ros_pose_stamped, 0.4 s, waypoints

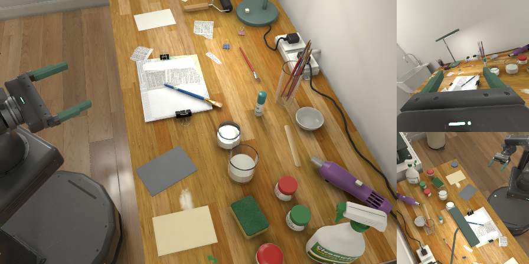R 212 -281 315, 93 -35 -10, -36 -88 -31, 96. Camera -77 -783 871, 48 30 -82, 53 -85 0
pose: {position: {x: 0.2122, y: -0.2809, z: 0.3155}, orientation: {x: 0.699, y: -0.244, z: 0.672, w: 0.014}}
gripper: {position: 0.0960}

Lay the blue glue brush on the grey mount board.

pose: {position: {x: 0.3214, y: -0.2910, z: 0.2450}, orientation: {x: 0.722, y: -0.369, z: 0.585, w: 0.023}}
gripper: {position: 0.0811}
